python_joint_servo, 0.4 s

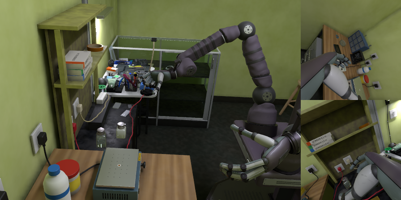R joints 4 15 2 109 137 14 -95, 684 -103 955, 50 72 -47, 84 -53 8, 50, tips 15 -5 140, 15 85 141, 6 35 79, -9 32 69, -23 32 62. L joints 35 -27 -8 118 56 27 21, 433 489 1064, 90 -41 -14, -33 -86 39, 114, tips 15 24 137, 21 -109 141, 4 -109 141, -13 -110 136, -28 -111 118. Torso joints 334. Camera 654 1088 1502, 1 -89 -46, -100 -3 4
right.servo_j([0.074, 0.256, 0.032, 1.907, 2.385, 0.247, -1.655])
right.gripper.move(0.050)
right.move_thumb(0.015, -0.005, 0.140)
right.move_index(0.015, 0.085, 0.141)
right.move_middle(0.006, 0.035, 0.079)
right.move_ring(-0.009, 0.032, 0.069)
right.move_little(-0.023, 0.032, 0.062)
left.servo_j([0.607, -0.471, -0.141, 2.067, 0.970, 0.472, 0.362])
left.gripper.move(0.114)
left.move_thumb(0.015, 0.024, 0.137)
left.move_index(0.021, -0.109, 0.141)
left.move_middle(0.004, -0.109, 0.141)
left.move_ring(-0.013, -0.110, 0.136)
left.move_little(-0.028, -0.111, 0.118)
torso.move(0.334)

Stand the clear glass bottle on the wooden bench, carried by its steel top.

right.servo_j([0.229, 0.650, 0.395, 1.393, 2.223, -0.221, -1.805])
right.gripper.move(0.053)
right.move_index(0.015, 0.090, 0.141)
right.move_middle(0.006, 0.035, 0.080)
right.move_little(-0.023, 0.032, 0.063)
left.servo_j([0.607, -0.471, -0.142, 2.066, 0.970, 0.473, 0.362])
